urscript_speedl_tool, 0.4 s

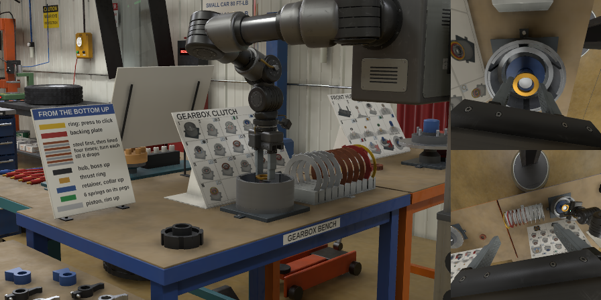R 367 -87 1867, 0 100 0, -71 0 -70, 110. L 111 341 1732, 0 100 0, 49 0 -87, 50. Camera 1268, 0 16 99, 100 0 0

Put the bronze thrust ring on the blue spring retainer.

speedl(in_tool([0.000, 0.000, 0.000, 0.00, 0.00, 0.00]), a=5) # right
rq_move(0) # right
speedl(in_tool([0.000, -0.002, 0.058, 0.00, 0.00, 0.00]), a=5) # left
rq_move(162) # left
